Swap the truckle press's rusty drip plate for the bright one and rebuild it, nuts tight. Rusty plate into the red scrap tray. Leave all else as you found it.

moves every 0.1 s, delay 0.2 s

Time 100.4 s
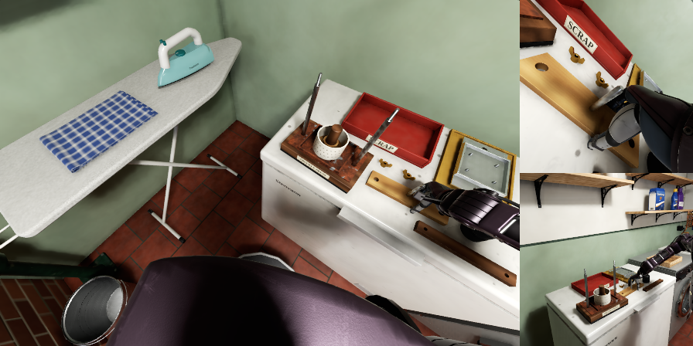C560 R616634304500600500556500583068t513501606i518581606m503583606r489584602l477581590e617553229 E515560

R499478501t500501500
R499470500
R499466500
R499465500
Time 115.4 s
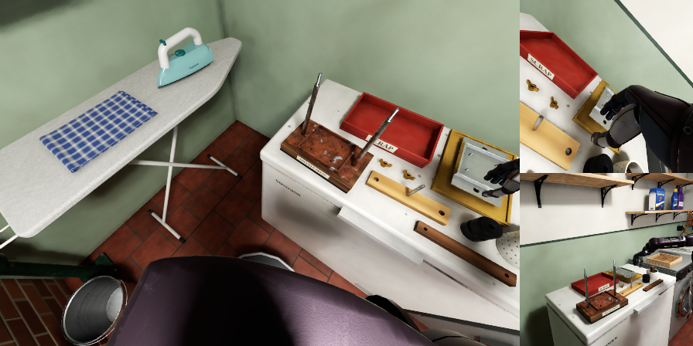C560 R628598302504599510557489581028t512515605i518556605m503556605r490557602l477559592e614549209 E515560

R488515523t500504500i500499500m500499500
R494508511t501511497i500494498m500497499
Rt502521492i499491497m500495498
Rt500499501i500503501m500501501
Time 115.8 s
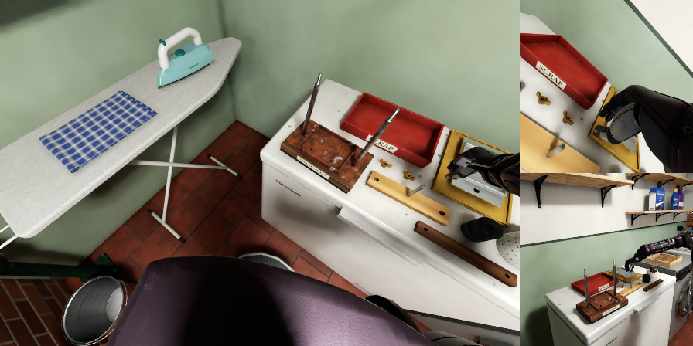C560 R622606314505599511557488581015t513525604i518551605m503553605r490555602l477556592e617549224 E515560

R499499500i500506502m500503501
hold
B497500500
B487499500
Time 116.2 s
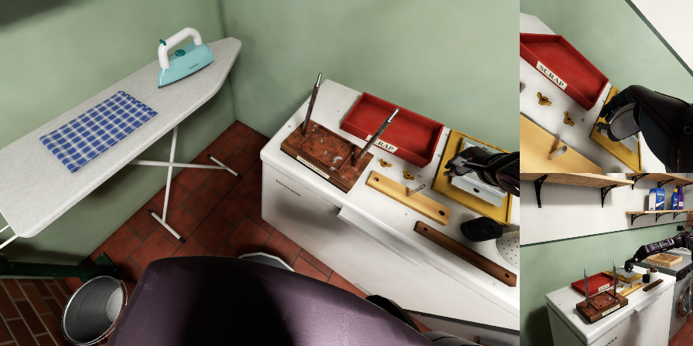C560 R622606314505599511557488581012t513528604i518553605m503553605r490555602l477556592e617549225 E515560

B472498500
B457497500
B446497500
B440497500
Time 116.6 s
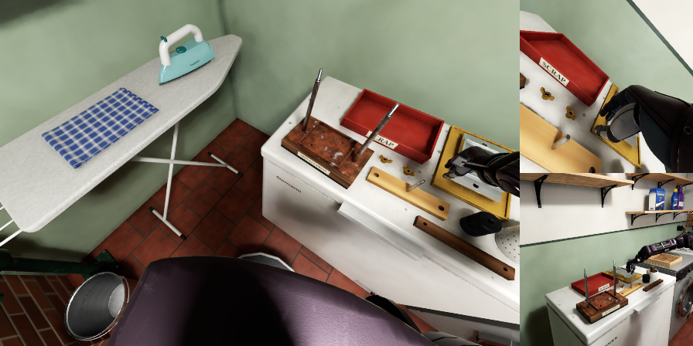C561 R622607313505599511557488581017t513525605i518554605m503554605r490555602l477556592e617549225 E515560

B437497500
B439497500
R499500501 B445497500
B455497500
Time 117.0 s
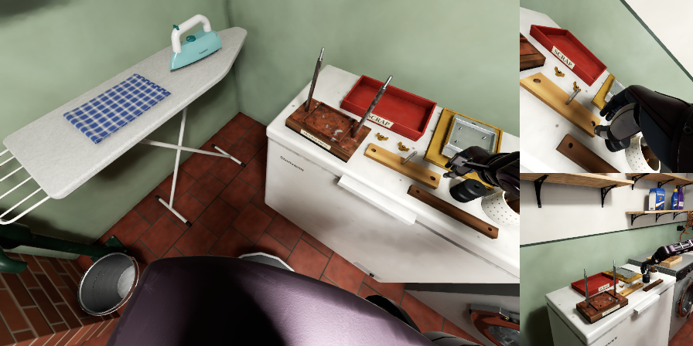C560 R622606314505599511557488581017t513525605i518554605m503554605r490555602l477556592e617549228 E515560

B468498500
B483499499
hold
hold
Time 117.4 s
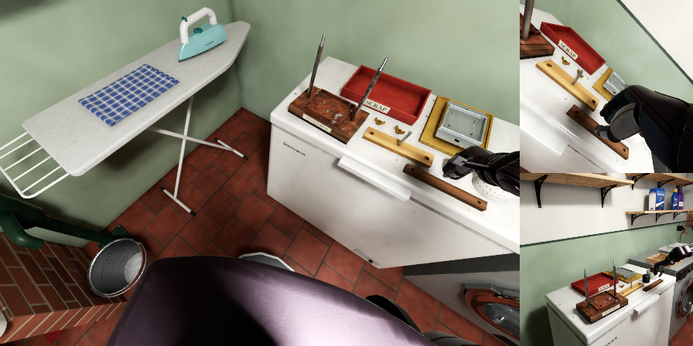C560 R622606315505599512557487581017t513525605i518554605m503554605r490555602l477556592e617549228 E515561

hold
hold
hold
hold
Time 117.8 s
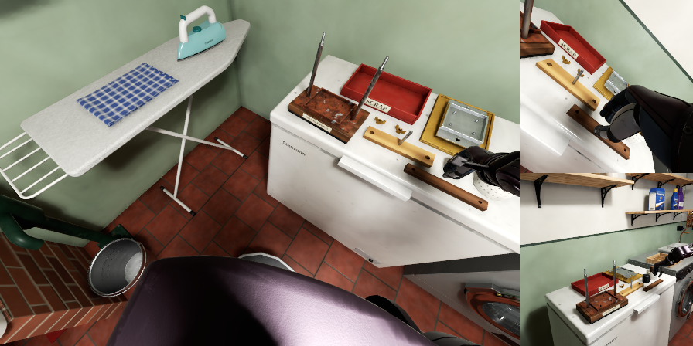C560 R622606314505599511557488581017t513525605i518554605m503554605r490555602l477556592e617549225 E515560

hold
R498500502
R492501508
R484503517501500499500
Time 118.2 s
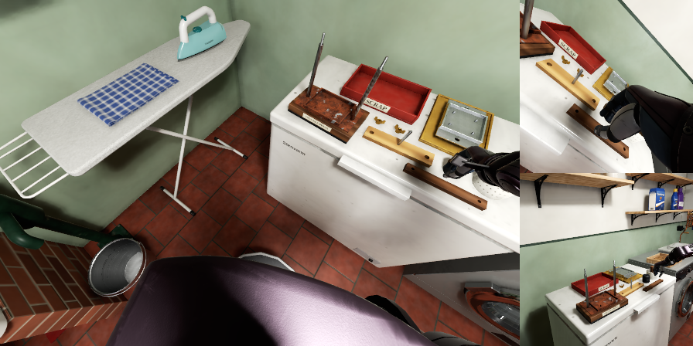C560 R622606314505599511557488581017t513525605i518554605m503554605r490555602l477556592e617549225 E515560

R474503528502500499500
R466503536503499499500
R461502540503499499500
R459501539503500498500
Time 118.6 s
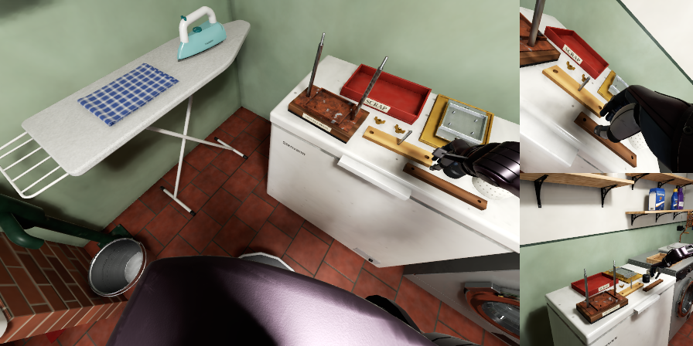C560 R615607322506599513557486581017t513525605i518554605m503554605r490555602l477556592e617549232 E515560

R458501538503500498500e488502549
R458500538e485501548
R458500538503499499500e481502548
R457501538503499499500
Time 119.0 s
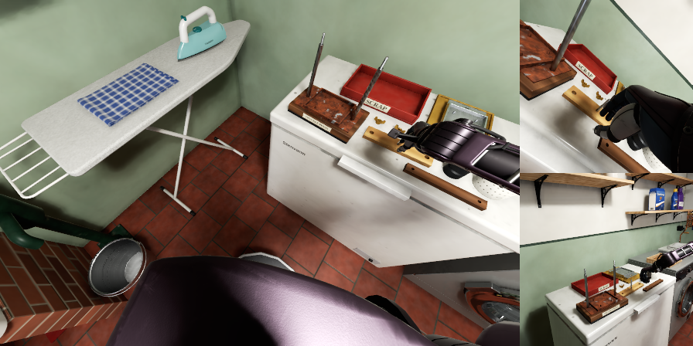C560 R599608338508598517556482581017t513525605i518554605m503554605r490555602l477556592e613551251 E515560

R458502537503499499500
R458503537503500499500
R458505538503500498500e468509542
R459506538503499498500e466507539
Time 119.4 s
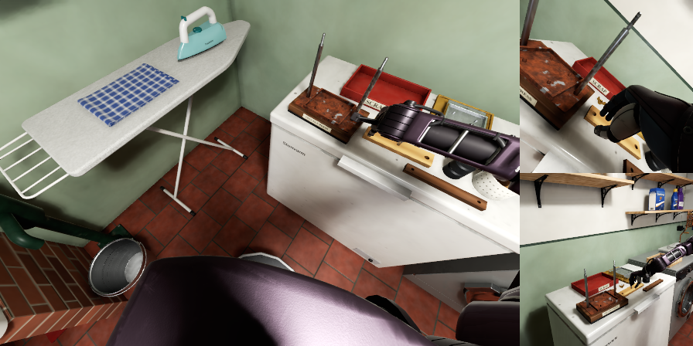C560 R582609353509598520555478580017t513525605i518554605m503554605r490555602l477556592e605552270 E515560

R460508538503499498500e463509536
R461509538503500499500e460512533
R462510537503500499500e457513531
R464510535503499499500e456511528
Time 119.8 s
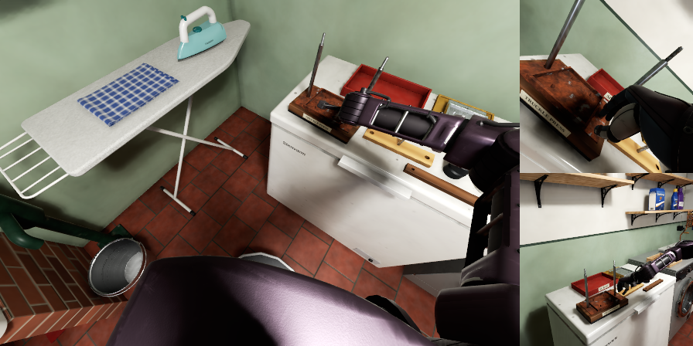C560 R567612369511597524554474580017t513525605i518554605m503554605r490555602l477556592e591556286 E515560

R471509528503499499500
R480507519
R490503509
R496501503
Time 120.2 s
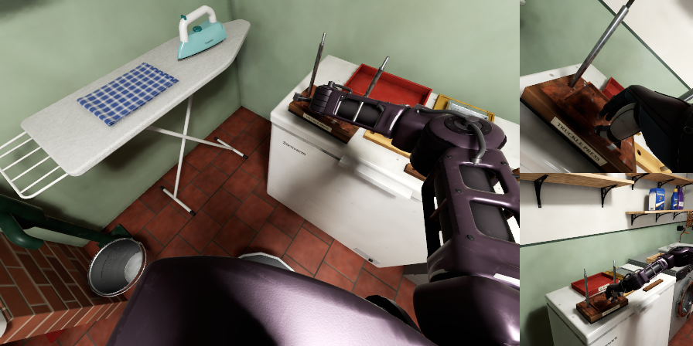C560 R554616382512596527554471579017t513525605i518554605m503554605r490555602l477556592e575560296 E515560

hold
hold
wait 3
R500499498
hold
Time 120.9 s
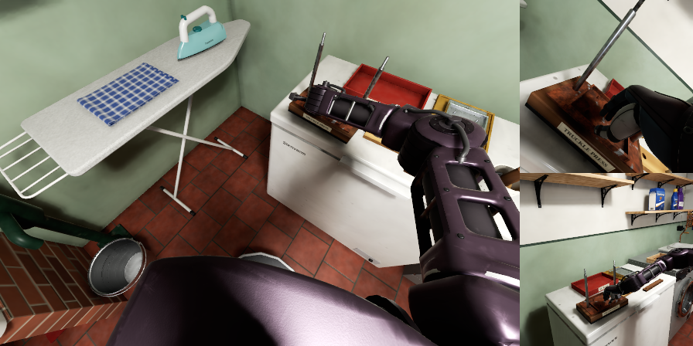C560 R552617384512595527554471579017t513525605i518554605m503554605r490555602l477556592e571561298 E515560

R500499499
hold
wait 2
R500506498500500499500
R501512498
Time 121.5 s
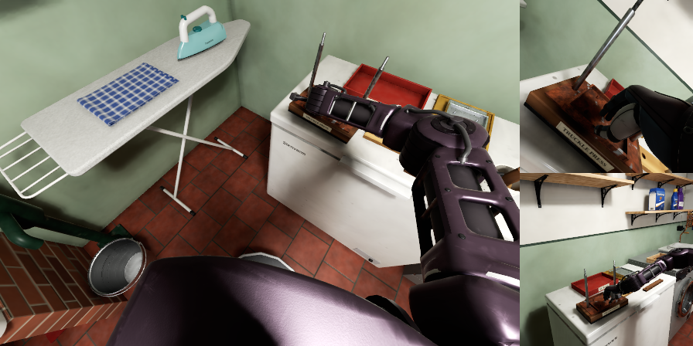C560 R553616383512595527554471579017t513525605i518554605m503554605r490555602l477556592e571561298 E515560

R501514498501501499500
R500511499
R499509499
R499507499
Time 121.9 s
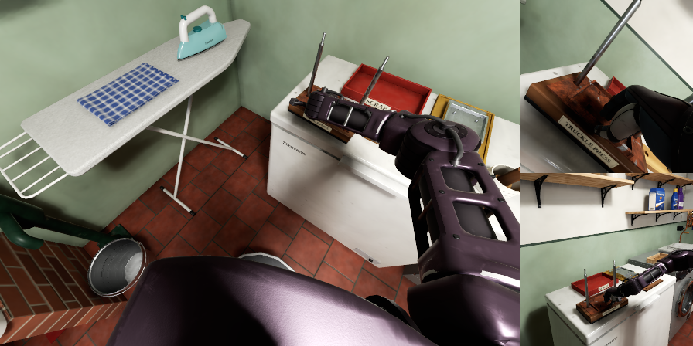C560 R553621383513595528554470579017t513525605i518554605m503554605r490555602l477556592e570564298 E515560

hold
Rt500499500
hold
Rt499498500
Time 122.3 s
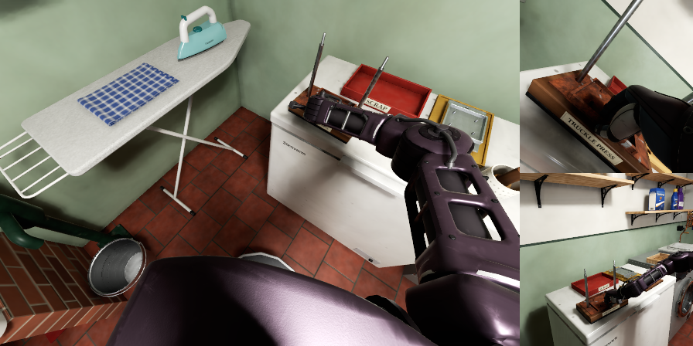C560 R553623383513595528554469578015t513526604i518554605m503554605r490555602l477556592e570566298 E515560

Rt499497500
Rt500503500i500494500m500495500r500495500l500495500
hold
Ri500494500m500495500r500495500l500495500
Rt500503501i500494500m500495500r500495500l500495500
Rt499503501i500494500m500495500r500495500l500495500
Ri500498500m500495500r500495500l500494500
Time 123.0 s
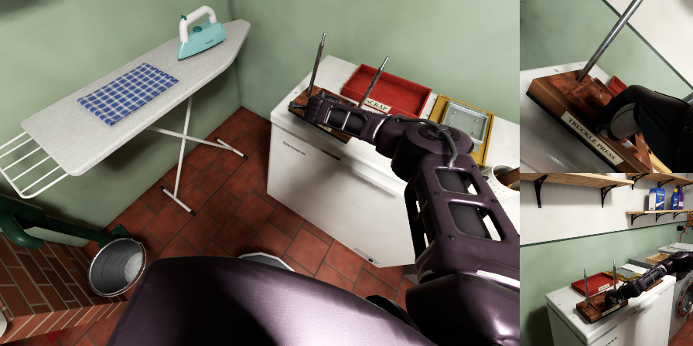C560 R553623383513595528554470578007t513529604i518549606m503550605r490550602l477552592e570566298 E515560

Rt499501500i500496499m500498500r500492500l500494500
Rt501517493i499487495m500496497l500494500
Rt504531482i498479490m501492495r501495498
Rt506540472i497474485m501489493r502491496
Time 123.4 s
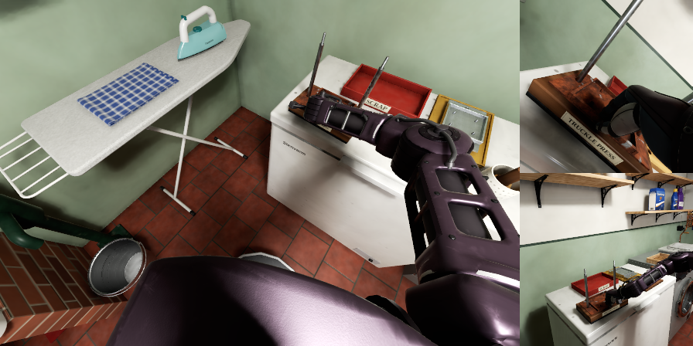C560 R553623383513595528554469578003t513531605i518547607m503546606r489545603l477545592e570566298 E515560

Rr502491495
Rt505538474i497473485m500488494r501492496l500499500
R498501499502499498500r501491495
R498501498506499494500
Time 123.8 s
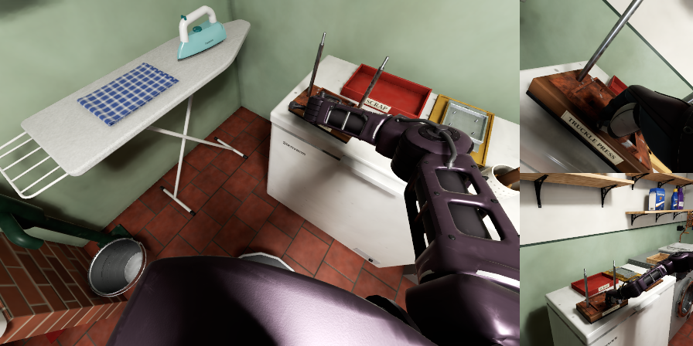C560 R553623383513595528554469579000t514534604i518546606m505545605r490544603l477541592e570566298 E515560

R497502497510498491500
R497502497512497489500
R497502497512497489500t504537475m497487493l501499499e498508498
R498502497512497489500
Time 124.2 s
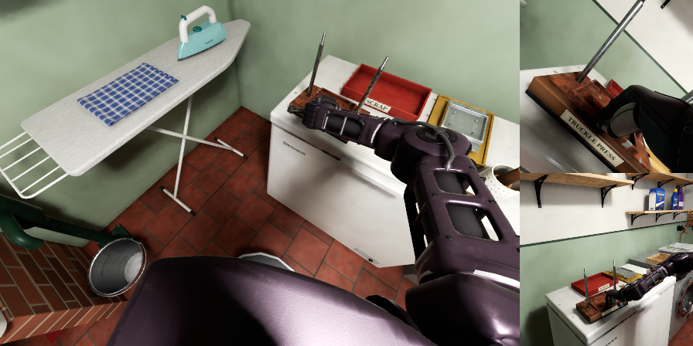C560 R553623383519592535550461577000t515534604i518546606m507545605r489543603l477541592e570567297 E515560

R498502497513497490500t504536476i497470484m498486492l502498499
R498500497514497490500i497469483m502488493
R498499497514497490500
R498497498514498490500
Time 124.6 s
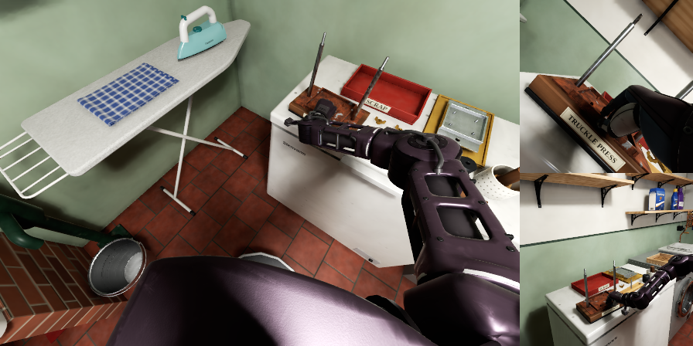C560 R553623383529582550540442571000t515535603i518549607m501545606r489544603l477541592e570570296 E515560

R498496498514498490500e496518494
R497495498514498490500t502535476i497468482r502491495l500499500e496520493
R498495498511498492500e497516494
hold
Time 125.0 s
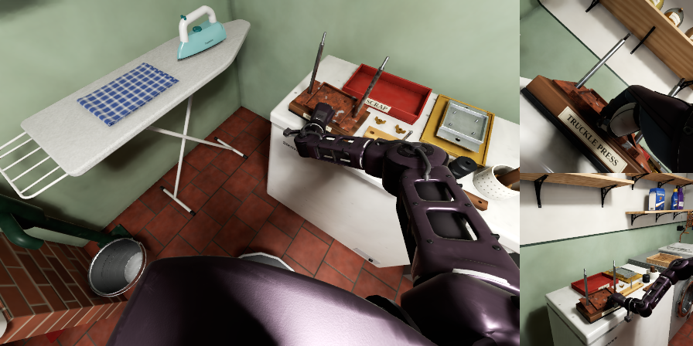C560 R553623382536567565529426561000t516534603i518549607m504545606r489543603l478540591e568576294 E515560

R498497498
R498498499502500499500
Rt501535477r501492496
hold
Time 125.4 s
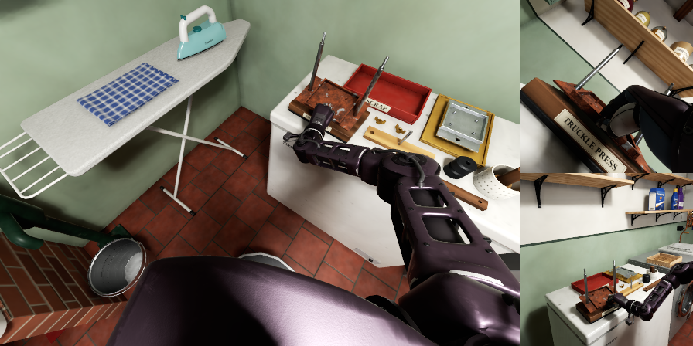C560 R553622382538559571523420555000t516534603i518549607m504545606r490543603l478539592e568579293 E515560

R498500499
Rt500535477m500487492r501491495l501499499
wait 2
R498497499e499498500
R498492499e499493500
R498484499t499535478r503490495l502499499e499487499
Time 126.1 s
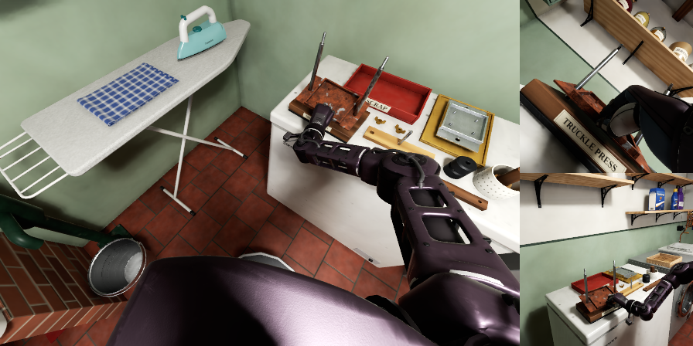C560 R553621382538559571523419554000t516534603i518549607m505545606r489543603l478540591e568580293 E515560

R498476499l499500500e500480499
R498469498e502476500
R498470499t498536476r500493496e502476500
R498473499e500478500
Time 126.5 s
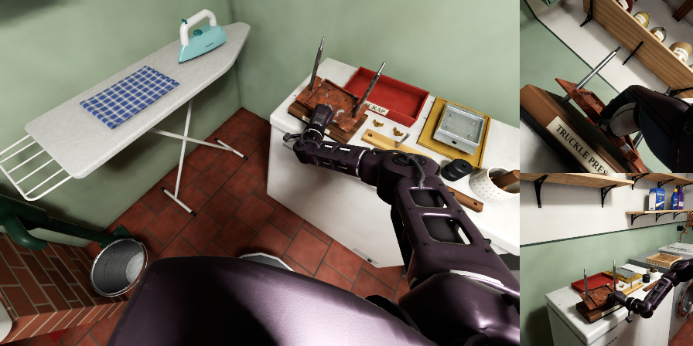C560 R553622382538559571523419554001t516533604i518548607m505545606r491542603l479539591e568580293 E515560

R502478501t506531478i498481489m500494496r499502501e499479500
R501480500t507530479i498482490m500492496l500503500e500479500
R500480499t508530478i498482489r500502501e500479500
R499480499i497481489e499480500
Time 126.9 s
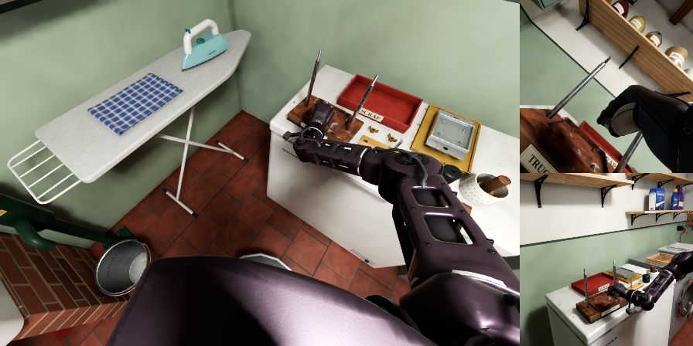C560 R553619382539558572523419553000t511541601i517538603m505542603r491535599l477539591e569579293 E515560

R498478499i497481488e500479500
R498479499e500480500
R499479499t506527480i498483490m498492496e500480500
R499480499t504521487i499488494m497495498r500501501e500480499
